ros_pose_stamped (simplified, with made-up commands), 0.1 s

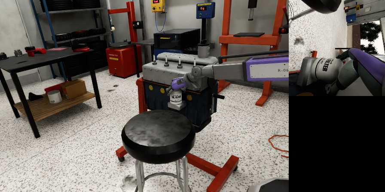R 393 -678 792, -17 -62 -77, 96 -27 0, 86, tips 15 -3 122, 24 97 121, 6 98 123, -9 31 78, -18 32 70. Camera 941 360 1300, -28 -87 -40, -94 34 -9
pose: {position: {x: 0.3933, y: -0.6784, z: 0.7920}, orientation: {x: 0.748, y: 0.569, z: -0.272, w: 0.206}}
gripper: {position: 0.0856}
thumb: {thumb_x: 0.0148, thumb_y: -0.0031, thumb_z: 0.1221}
index: {index_x: 0.0237, index_y: 0.0971, index_z: 0.1208}
middle: {middle_x: 0.0063, middle_y: 0.0979, middle_z: 0.1231}
ring: {ring_x: -0.0087, ring_y: 0.0312, ring_z: 0.0783}
little: {little_x: -0.0183, little_y: 0.0324, little_z: 0.0698}

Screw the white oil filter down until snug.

pose: {position: {x: 0.3933, y: -0.6783, z: 0.7918}, orientation: {x: 0.749, y: 0.568, z: -0.271, w: 0.205}}
gripper: {position: 0.0829}
thumb: {thumb_x: 0.0148, thumb_y: -0.0021, thumb_z: 0.1221}
index: {index_x: 0.0237, index_y: 0.0900, index_z: 0.1218}
middle: {middle_x: 0.0063, middle_y: 0.0969, middle_z: 0.1231}
ring: {ring_x: -0.0086, ring_y: 0.0317, ring_z: 0.0771}
little: {little_x: -0.0180, little_y: 0.0329, little_z: 0.0704}
